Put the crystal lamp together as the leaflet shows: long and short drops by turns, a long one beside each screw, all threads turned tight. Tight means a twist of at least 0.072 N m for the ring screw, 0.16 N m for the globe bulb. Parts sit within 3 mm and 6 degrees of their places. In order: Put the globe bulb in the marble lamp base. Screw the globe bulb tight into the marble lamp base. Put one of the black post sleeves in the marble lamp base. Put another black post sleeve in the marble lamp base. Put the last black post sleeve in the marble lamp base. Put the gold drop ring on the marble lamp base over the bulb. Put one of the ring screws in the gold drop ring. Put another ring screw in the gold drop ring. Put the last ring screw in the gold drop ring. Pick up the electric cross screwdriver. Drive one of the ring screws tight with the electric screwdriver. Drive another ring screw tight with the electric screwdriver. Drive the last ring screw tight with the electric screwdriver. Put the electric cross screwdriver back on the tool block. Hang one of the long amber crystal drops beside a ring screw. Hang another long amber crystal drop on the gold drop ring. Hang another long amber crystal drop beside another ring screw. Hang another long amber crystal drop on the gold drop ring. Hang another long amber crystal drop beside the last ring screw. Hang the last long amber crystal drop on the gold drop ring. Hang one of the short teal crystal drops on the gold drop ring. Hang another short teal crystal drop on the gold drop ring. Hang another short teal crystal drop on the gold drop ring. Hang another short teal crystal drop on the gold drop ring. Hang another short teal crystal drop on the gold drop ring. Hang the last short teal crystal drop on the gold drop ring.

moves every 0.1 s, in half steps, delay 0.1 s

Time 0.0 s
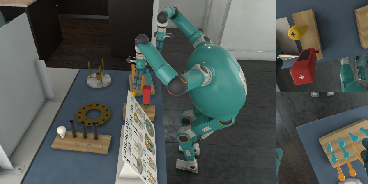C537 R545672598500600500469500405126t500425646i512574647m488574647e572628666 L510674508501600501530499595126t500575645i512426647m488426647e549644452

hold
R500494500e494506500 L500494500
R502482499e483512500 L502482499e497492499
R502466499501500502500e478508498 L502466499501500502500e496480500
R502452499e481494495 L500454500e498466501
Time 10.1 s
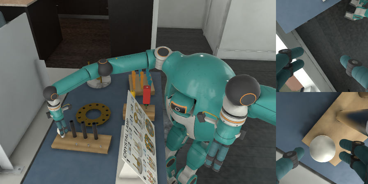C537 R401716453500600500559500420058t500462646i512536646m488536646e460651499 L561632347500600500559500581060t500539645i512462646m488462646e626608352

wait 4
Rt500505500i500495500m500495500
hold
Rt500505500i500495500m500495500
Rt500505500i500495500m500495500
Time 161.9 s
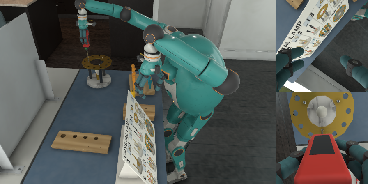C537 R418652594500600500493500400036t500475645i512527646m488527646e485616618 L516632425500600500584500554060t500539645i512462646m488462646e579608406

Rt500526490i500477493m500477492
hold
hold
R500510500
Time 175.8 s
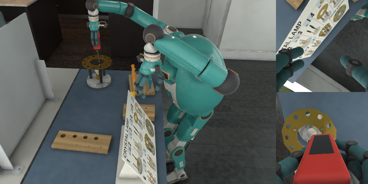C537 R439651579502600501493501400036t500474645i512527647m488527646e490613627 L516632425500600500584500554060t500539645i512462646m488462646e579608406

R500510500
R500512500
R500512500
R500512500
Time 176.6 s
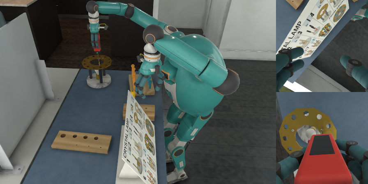C537 R439652579501600501493501400036t500474645i512527646m488527646e490613627 L516632425500600500584500554060t500539645i512462646m488462646e579608406

R498512501
hold
hold
hold
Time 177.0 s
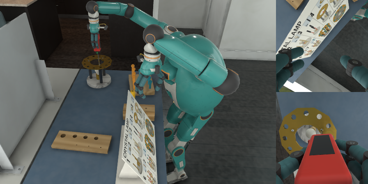C537 R439652579501600501493501400036t500474645i512527646m488527646e490614627 L516632425500600500584500554060t500539645i512462646m488462646e579608406

R501512502
hold
hold
R500512500
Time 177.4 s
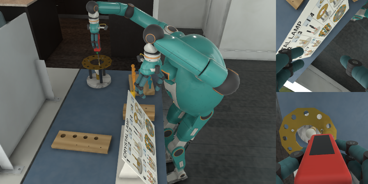C537 R439652579501600501493501400036t500474645i512527646m488527646e490614627 L516632425500600500584500554060t500539645i512462646m488462646e579608406

hold
hold
hold
hold
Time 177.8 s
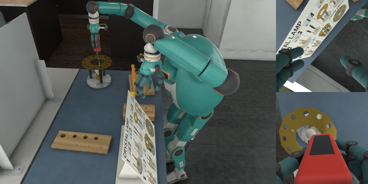C537 R439652579501600501493501400036t500474645i512527646m488527646e490614627 L516632425500600500584500554060t500539645i512462646m488462646e579608406

hold
hold
hold
hold
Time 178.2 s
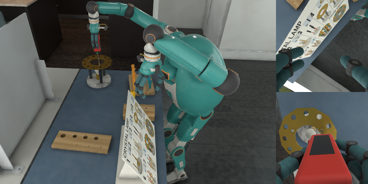C537 R439652579501600501493501400036t500474645i512527646m488527646e490614627 L516632425500600500584500554060t500539645i512462646m488462646e579608406

hold
hold
R500512500
hold
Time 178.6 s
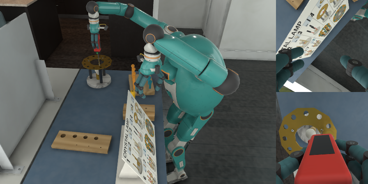C537 R439653579501600501493501400036t500474645i512527646m488527646e490614627 L516632425500600500584500554060t500539645i512462646m488462646e579608406

hold
hold
hold
hold
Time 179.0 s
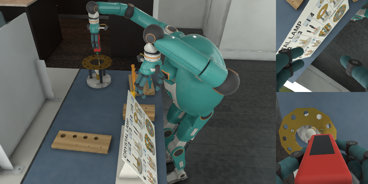C537 R439653578501600501493501400036t500474645i512527646m488527646e490614627 L516632425500600500584500554060t500539645i512462646m488462646e579608406

hold
hold
hold
hold
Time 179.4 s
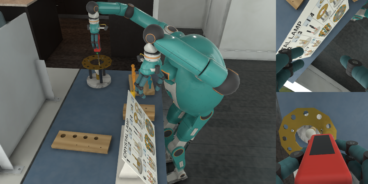C537 R439653578501600501493501400036t500474645i512527646m488527646e490614627 L516632425500600500584500554060t500539645i512462646m488462646e579608406

hold
hold
hold
hold
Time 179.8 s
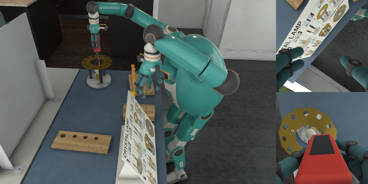C537 R439653578501600501493501400036t500474645i512527646m488527646e490614627 L516632425500600500584500554060t500539645i512462646m488462646e579608406

R501512502
hold
hold
R498510501
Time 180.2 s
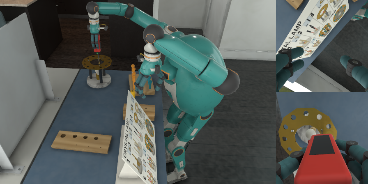C537 R439653579501600501493501400036t500474645i512527646m488527646e490614628 L516632425500600500584500554060t500539645i512462646m488462646e579608406

hold
hold
hold
hold
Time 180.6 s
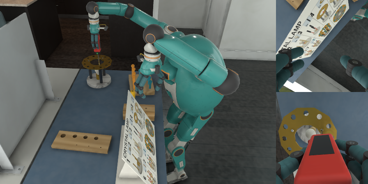C537 R439653579501600501494501400036t500474645i512527646m488527646e490614627 L516632425500600500584500554060t500539645i512462646m488462646e579608406

hold
hold
hold
hold
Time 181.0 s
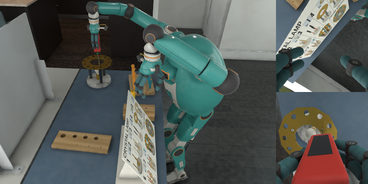C537 R439653579501600501495501400036t500474645i512526646m488527646e490614628 L516632425500600500584500554060t500539645i512462646m488462646e579608406

hold
hold
hold
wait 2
R500510500501500497500
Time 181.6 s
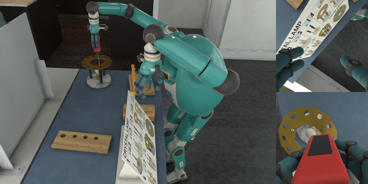C537 R439653579501600501495501400036t500474645i512526646m488527646e490614628 L516632425500600500584500554060t500539645i512462646m488462646e579608406

R500508500501496497500
R500502500500498500500
R503492497
R514464486
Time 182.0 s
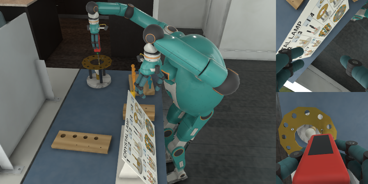C537 R439653579501600501499501400036t500474645i512526646m488527646e490614627 L516632425500600500584500554060t500539645i512462646m488462646e579608406

R530440468
R557446438e507468484
R577498419502504499500e500484485
R583520412e494492479
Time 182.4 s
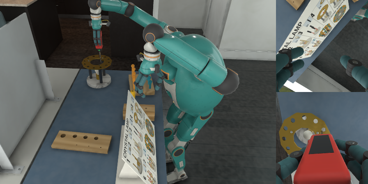C537 R448645569501600501498501400036t500474645i512526646m488527646e490609624 L517631425499600500584500554060t500539645i512462646m488462646e579608406

R583520412e491492473
R585522412497502499500e490494470
R585524412e486492456
R586520409498502501500e488486449
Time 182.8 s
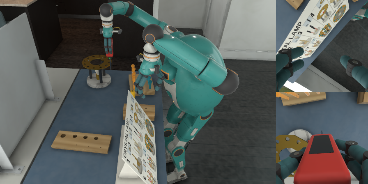C537 R466650550501600501496501400036t500474645i512526646m488527646e488607617 L516631425500600500584500554060t500539645i512462646m488462646e579607406

R585524412e486488439
R585522412e487490430
R583516412497502499500e493484425
R585520412
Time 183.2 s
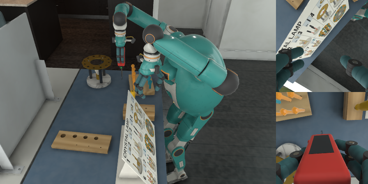C537 R485655530500600501495501400036t500474645i512526646m488527646e486604601 L516631425499600500584500554060t500539645i512462646m488462646e579608406

R585522412
R585520412498502501500
R584522414e514490402
R581530418e519496402
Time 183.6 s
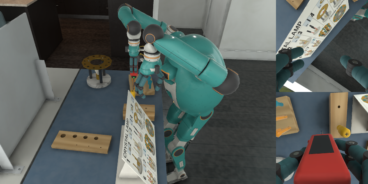C537 R503660511500600500493500400036t500474645i512526646m488527646e487602580 L516632425500600500584500554060t500539645i512462646m488462646e579608406

R575544424e522502405
R549560450
R523564476
R506540493
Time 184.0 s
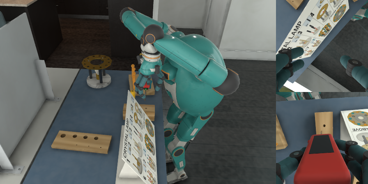C537 R517671497500600501493501400036t500474645i512526646m488527646e489606565 L516632425500600500584500554060t500539645i512462646m488462646e579608406

R500514500
hold
hold
hold
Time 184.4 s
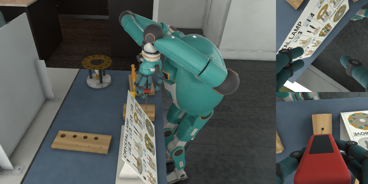C537 R517675497500600500493500400036t500474645i512526646m488527646e489607565 L516631425500600500584500554060t500539645i512462646m488462646e579608406

hold
R501506497
R505514496
R505518496
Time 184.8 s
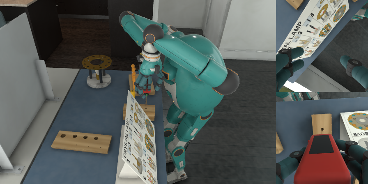C537 R517676496500600500493500400036t500474645i512526646m488527646e489607564 L516632425500600500584500554060t500539645i512462646m488462646e579608406

R501518497
R500520500
R501528502
R501540502
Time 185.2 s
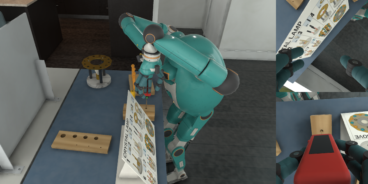C537 R518682496500600500493500400036t500474645i512526646m488527646e488610563 L516632425500600500584500554060t500539645i512462646m488462646e579608406

R500550500
R500548500e496520491
R500542500e498516490
R500528500
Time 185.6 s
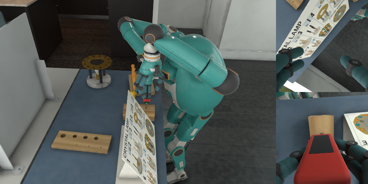C537 R517692496500600500493500400036t500474645i512526646m488527646e487615561 L516632425500600500584500554060t500539645i512462646m488462646e579608406

R501518502
R500506500
hold
hold
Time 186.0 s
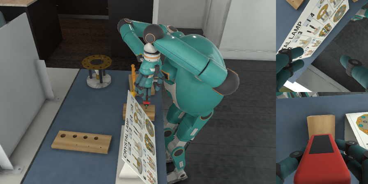C537 R517695496500600500493500400036t500474645i512526646m488527646e486617560 L516632425500600500584500554060t500539645i512462646m488462646e579608406

hold
Rt500515496i500488497m500489497 Lt500492500i500508500m500508500
Rt500499500i500499500m500499500 Lt500488500i500512500m500512500
R500496500t500499500i500501500m500501500 Lt500488500i500512500m500512500
R500488500t500498500i500503500m500503500 Lt500496500i500503500m500503500
R500452500t500498500i500504500m500504500 Lt500487497i500510498m500510498
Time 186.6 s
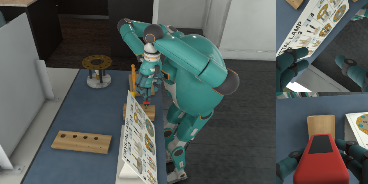C537 R517694496500600500493500400040t500471645i512528647m488528647e486616561 L516632425500600500584500554038t500528645i512473646m488473646e579608406

R500412500t500493500i500508500m500508500 Lt500496499i500503499m500503499
R500386500t500492500i500508500e518442519 Lt500489497i500509498m500509498
R496382506i500506500e521438524 Lt500504501i500498501m500498501
R482408535
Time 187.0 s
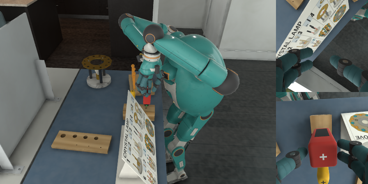C537 R518674496500600499493499400054t500465645i512535647m488535647e490605565 L516631425500600500584500554023t500520643i512479645m488479645e579608406

R463444569t500498500i500501500 Lt500506502
R450482596
R446510608
R445526610e483520619
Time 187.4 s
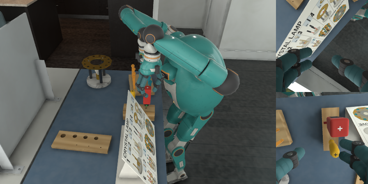C537 R509665512500600499493499400057t500462645i512537647m488536647e485604587 L516632425500600500584500554033t500525645i512476646m488476646e579608406

R445530609e495522616
R445534609e502530618
R446538608e512532616
R445542610e522534614
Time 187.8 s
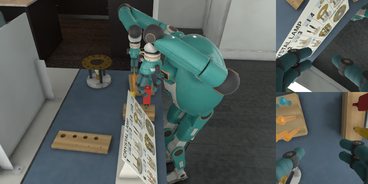C537 R497672537500600499493499400058t500462645i512537647m488536647e485610613 L516632425500600500584500554033t500526645i512476646m488476646e579608406

R448536605e533528609
R455532592
R465524573
R480516541
